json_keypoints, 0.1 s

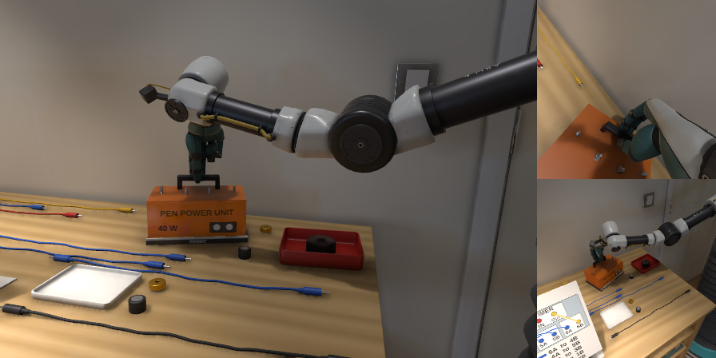R 576 -584 940, 1 3 -100, 11 -99 -3, 9, tips 15 34 124, 24 58 126, 5 58 125, -10 43 56, -22 42 51. Base. Camera 454 262 1138, -4 -97 -23, -100 3 3
{"arm": {"points": [574.7, -587.4, 1059.6, 574.7, -569.4, 940.1, 578.0, -598.4, 939.3], "thumb": [14.6, 33.7, 124.1], "index": [23.7, 58.0, 126.0], "middle": [5.5, 57.9, 125.3], "ring": [-9.9, 43.0, 56.1], "little": [-21.8, 41.7, 50.8]}, "base": [0.0, 0.0, 0.000]}

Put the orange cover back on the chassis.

{"arm": {"points": [574.5, -587.5, 1058.4, 574.0, -566.6, 938.9, 578.0, -601.1, 937.9], "thumb": [14.6, 30.7, 124.1], "index": [22.7, 62.0, 126.0], "middle": [5.5, 61.9, 125.3], "ring": [-10.2, 42.4, 55.9], "little": [-21.1, 40.9, 51.4]}}
